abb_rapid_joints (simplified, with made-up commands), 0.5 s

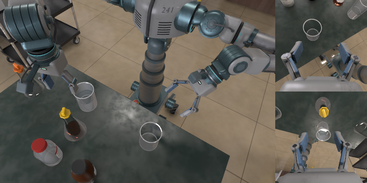R joints 124 14 -108 66 -60 94 -150, 564 -64 1111, -1 0 -100, 32 -95 0, 66. L joints 38 91 -19 143 -89 56 -156, 388 245 1041, 52 -45 -72, -56 -82 10, 88. Torso joints 311. Base. Camera 737 282 1553, -51 -27 -81, -51 86 4
T_ROB_R: MoveAbsJ [123.7,13.7,-107.5,66.2,-59.6,93.7,-149.8], v10, fine, tool0;
T_ROB_R: g_MoveTo 66.1;
T_ROB_L: MoveAbsJ [37.6,90.7,-18.8,143.3,-88.8,55.9,-155.5], v10, fine, tool0;
T_ROB_L: g_MoveTo 88.4;
Set_torso [310.9];
Set_base [0.0,0.0,0.0];

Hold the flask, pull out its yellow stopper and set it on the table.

T_ROB_R: MoveAbsJ [119.8,11.5,-107.4,59.5,-62.3,93.1,-164.3], v80, fine, tool0;
T_ROB_R: g_MoveTo 55.3;
T_ROB_L: MoveAbsJ [44.5,58.3,-28.2,139.3,-113.2,62.2,-158.1], v300, fine, tool0;
T_ROB_L: g_MoveTo 85.4;
